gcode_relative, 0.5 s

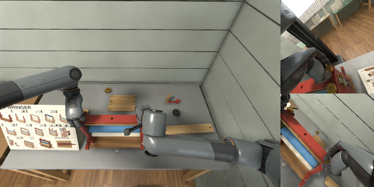R 420 -2 284, 0 0 -100, 98 21 0, 11, tips 18 33 123, 24 57 123, 6 65 125, -14 43 56. L 426 289 285, 0 0 -100, 97 24 0, 14, tips 14 -31 123, 25 -65 125, 6 -59 125, -14 -43 57. Base. Head 0 50. Camera 127 5 850, 64 0 -77, 0 -100 0

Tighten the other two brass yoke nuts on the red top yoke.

T1 G91 G1 X0.8 Y1.2 Z0.0 A0.0 B0.0 C0.0 S0.0
T2 G91 G1 X-1.5 Y-0.1 Z0.4 A-0.1 B0.2 C-10.8 S0.2
T2 M100 (thumb) 0.6 1.1 0.4
T2 M100 (index) -0.8 1.1 -1.4
